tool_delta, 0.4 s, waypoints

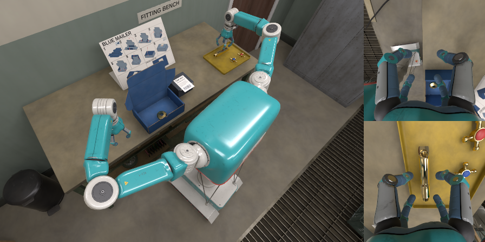R 329 901 1188, -1 100 0, -11 0 -99, 62, tips 0 -38 123, 38 0 123, 0 37 123, -37 0 123. L -259 801 405, -1 100 0, -99 -1 11, 68, tips 0 41 123, 40 0 123, 0 -40 123, -40 0 123. Base. Camera 1820, 3 85 52, 100 -3 0

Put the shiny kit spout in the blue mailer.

R497505565500499497501i500500500m500500500r500500500 L500500500500500500501t500500500i501500500m500499500r499500500 B500500500
